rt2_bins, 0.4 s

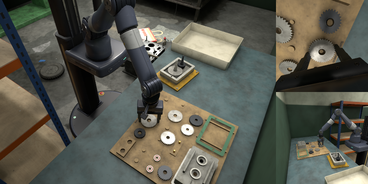R 526 -180 28, 0 0 -100, -84 -54 0, 75. Base. Camera 800 -662 811, -39 56 -73, 82 58 0

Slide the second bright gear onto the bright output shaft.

0 124 151 180 128 128 130 104 128 128 128
